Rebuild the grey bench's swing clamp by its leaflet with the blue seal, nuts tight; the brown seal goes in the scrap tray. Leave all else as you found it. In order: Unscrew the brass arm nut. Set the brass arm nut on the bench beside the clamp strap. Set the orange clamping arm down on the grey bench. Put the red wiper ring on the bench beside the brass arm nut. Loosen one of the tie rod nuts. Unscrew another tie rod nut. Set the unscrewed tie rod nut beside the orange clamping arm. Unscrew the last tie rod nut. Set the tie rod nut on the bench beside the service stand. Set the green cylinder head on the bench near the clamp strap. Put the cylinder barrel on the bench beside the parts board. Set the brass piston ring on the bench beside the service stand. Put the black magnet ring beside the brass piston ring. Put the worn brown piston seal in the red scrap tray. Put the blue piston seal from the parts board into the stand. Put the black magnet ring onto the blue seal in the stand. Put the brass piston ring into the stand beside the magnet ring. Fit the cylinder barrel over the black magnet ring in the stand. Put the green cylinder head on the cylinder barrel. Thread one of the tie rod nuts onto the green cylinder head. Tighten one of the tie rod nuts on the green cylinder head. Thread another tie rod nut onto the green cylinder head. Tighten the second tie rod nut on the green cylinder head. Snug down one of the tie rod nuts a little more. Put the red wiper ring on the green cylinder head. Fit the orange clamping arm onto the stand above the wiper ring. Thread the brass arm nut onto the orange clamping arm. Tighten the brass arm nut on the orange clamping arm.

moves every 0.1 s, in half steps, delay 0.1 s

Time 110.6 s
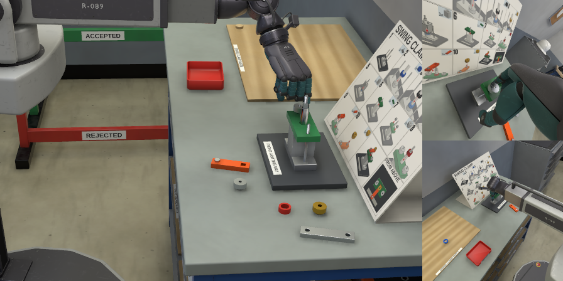C530 R547667589500600500557500418041t515509622i515592622m507536587r492531578l482532570e504617609

R503500524
R495500522i500490501
R487500515i500488502
R479500506i499488501
R474500499i498489501
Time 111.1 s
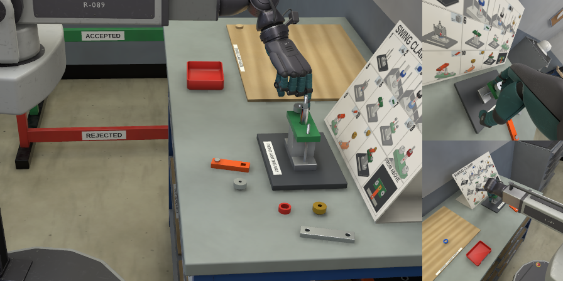C530 R547667595500600500557500418040t515508622i518589622m507536587r492531578l482532570e502617613

R472500489
R474502481
R483502477i497502500
R491500474i498505499
R499500470i499507499
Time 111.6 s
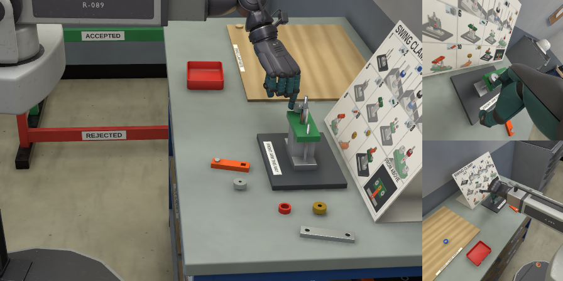C530 R541667592500600500557500418034t515509622i515579623m507536587r492531578l482532570e497617610

R508500472i500507499
R517500480
R523500491i501504500
R525500505i501501500
R522500514i501500500
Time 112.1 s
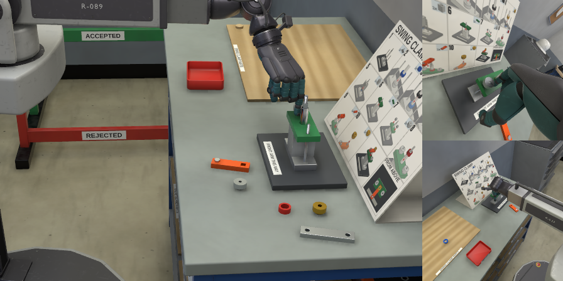C530 R544667587500600500557500418038t515509622i514587622m507536587r492531578l482532570e500617606

R520502517
R516502519i502495501
R510500522i502493501
R503500524i502492501
R494500519i501490502
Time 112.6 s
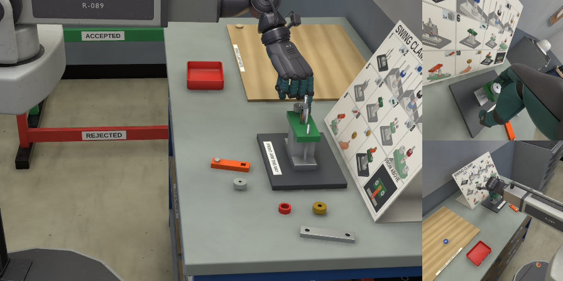C530 R548667591500600500556500417041t515508622i515593621m507536587r492531578l482532570e505617610

R485500514i500490501
R478500507i499490501
R476502500i498490501
R474502491
R473502482i496496500
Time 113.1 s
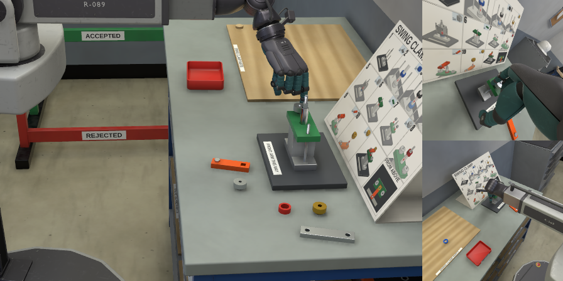C530 R545667595501600500558499418037t515508622i520584623m507536587r492531578l482532570e501617613

R480502475i497502499
R488500474i497504499
R498500472i496507499
R508500472i497506499
R517502480i499505499
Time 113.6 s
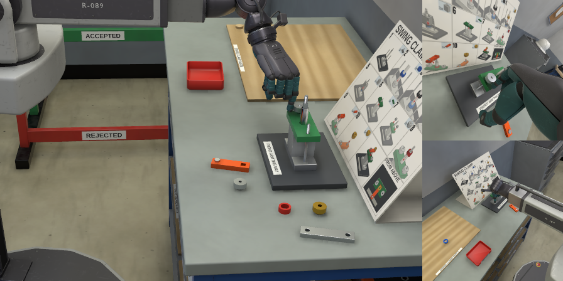C530 R541667589500600500557500418035t515509622i514580623m507536587r492531578l482532570e497617608

R523500491i501504500
R523500504i502503500
R522500514
R520500517i502499501
R516500519i503496501
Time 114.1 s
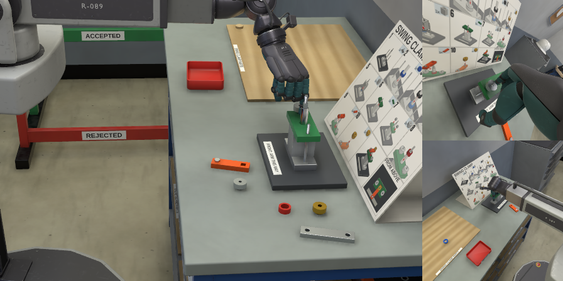C530 R546667588500600500556500417040t515509622i513591621m507536587r492531578l482532570e503617608

R510502522i503494501
R503502524i502491501
R493500520i501490501
R485500514i500490501
R481500507i499490501
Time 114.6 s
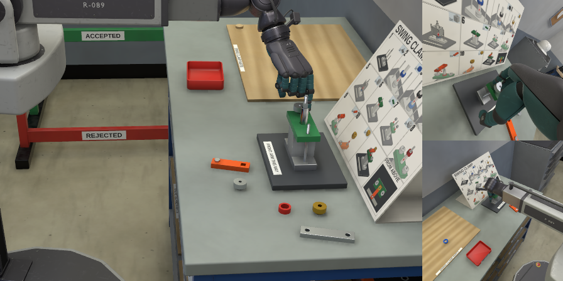C530 R548667594500600500557500418040t515508622i518590622m507536587r492531578l482532570e503617613

R476500500
R474500491i498494500
R477502483i498498500
R484502479i498499500
R488502474i498500500
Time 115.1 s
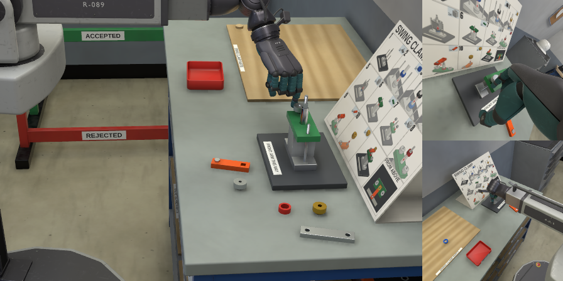C530 R542667594500600500557500418033t515509622i517578623m507536587r492531578l482532570e498617612

R498500472i498500500
R507500474i499505500
R517500480i500508500
R523500491i500509500
R525500505i501507499
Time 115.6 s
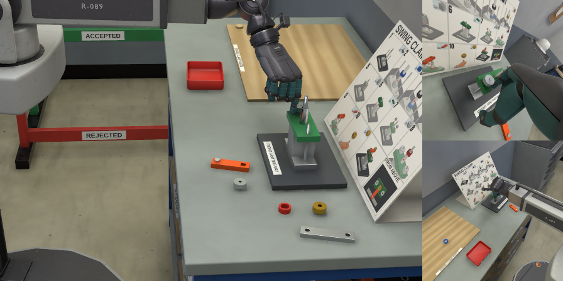C530 R543667587500600500557500418036t515509622i514583623m507536587r492531578l482532570e500617606

R522502511
R521502500
R519500484
R512500484i501498500
Ri500498500
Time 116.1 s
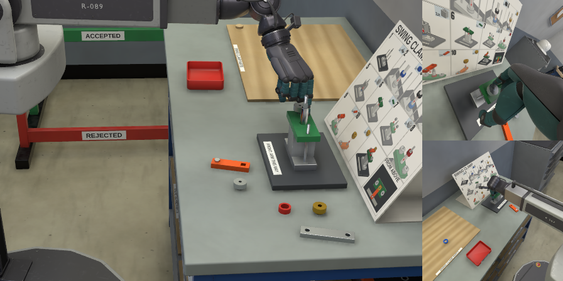C530 R548667586500600500557500418039t515509622i515589622m507536587r492531578l482532570e505617606

hold
hold
R504500498492500512500i500492501
R510498495483500523500t500503501i500489501
R514498496478500526500t500507500
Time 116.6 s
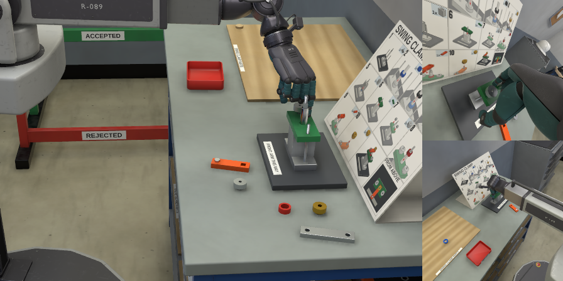C530 R549667585494600496557500418036t515508622i515583623m507536587r492531578l482532570e510617608

R512500495477498527500t500510500i500497500
R512500495479498527500i500501500
R511500496481500526500t500506500i500501500
R505500497487500515500t500499500
R503500497t500499500i500501500
